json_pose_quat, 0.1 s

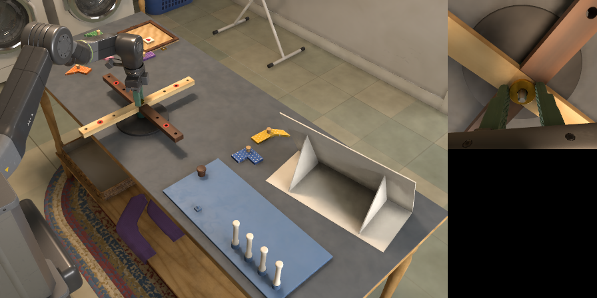R 417 -633 92, 0 -1 -100, 71 -71 0, 30. Camera -813 -11 1128, 56 -46 -69, -64 -77 0
{"arm": {"position": [0.417, -0.633, 0.092], "rotation": [0.003, 0.924, 0.383, -0.002], "gripper": 0.030}}

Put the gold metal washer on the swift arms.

{"arm": {"position": [0.417, -0.633, 0.090], "rotation": [0.002, 0.923, 0.384, -0.003], "gripper": 0.054}}
